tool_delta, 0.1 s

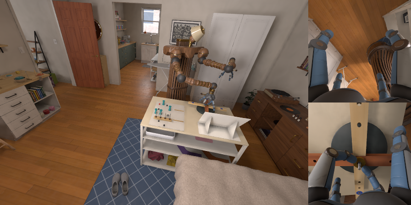R 765 900 1448, 0 100 1, 90 0 44, 29, tips 0 -25 162, 129 0 171, 0 23 162, -120 0 176. L 1247 712 2052, 0 100 0, 6 0 -100, 195, tips 0 110 179, 110 0 179, 0 -110 179, -110 0 179. Base. Camera 1790, 3 53 85, 100 -6 0

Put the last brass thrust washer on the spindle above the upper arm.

R499500502500500500485t500505497i500500500m500494496r500500500 L500500500 B500500500
